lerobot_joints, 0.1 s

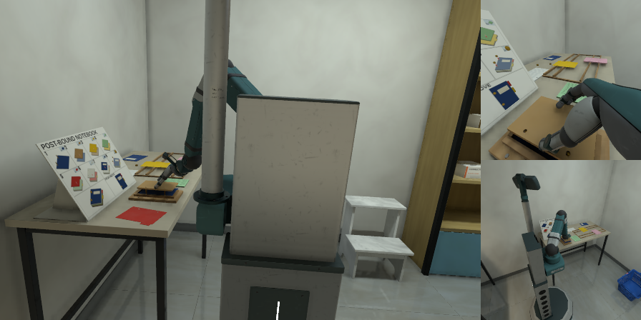R joints -47 47 114 -38 55, 448 473 60, -4 68 -73, 99 11 4, 71, tips 16 3 125, 21 76 125, 4 102 125. Torso joints 637. Base. Camera -706 83 477, 97 4 -25, 5 -100 6
{"j1.pos": -47.2, "j2.pos": 47.4, "j3.pos": 114.5, "j4.pos": -38.1, "j5.pos": 55.2, "grip.pos": 74, "thumb_x.pos": 15.6, "thumb_y.pos": 2.9, "thumb_z.pos": 125.3, "index_x.pos": 20.9, "index_y.pos": 76.4, "index_z.pos": 125.4, "middle_x.pos": 3.9, "middle_y.pos": 101.7, "middle_z.pos": 125.2, "t1.pos": 637.2, "forward.pos": 0.0, "left.pos": 0.0, "turn_left.pos": 0.0}

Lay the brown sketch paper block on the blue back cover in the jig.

{"j1.pos": -47.2, "j2.pos": 48.0, "j3.pos": 114.2, "j4.pos": -38.4, "j5.pos": 55.1, "grip.pos": 59, "thumb_x.pos": 15.3, "thumb_y.pos": 12.2, "thumb_z.pos": 125.9, "index_x.pos": 20.9, "index_y.pos": 77.0, "index_z.pos": 125.4, "middle_x.pos": 4.6, "middle_y.pos": 92.0, "middle_z.pos": 125.0, "t1.pos": 637.2, "forward.pos": -0.2, "left.pos": 0.0, "turn_left.pos": 0.0}
